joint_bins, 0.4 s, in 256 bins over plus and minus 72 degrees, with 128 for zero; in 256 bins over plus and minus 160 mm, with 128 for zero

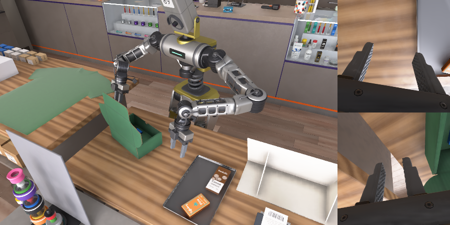R joints 42 48 -48 128 49 -100 59, 407 -196 139, 34 0 -94, -1 100 -1, 27. L joints 59 70 -66 112 73 -79 33, 431 318 127, 20 -4 -98, 12 99 -1, 60. Torso joints 441. Base. Camera 965 883 892, -53 -61 -58, -73 68 -4

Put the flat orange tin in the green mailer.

128 128 128 128 128 128 128 63 123 137 130 94 140 145 83 185 128 128 128 128
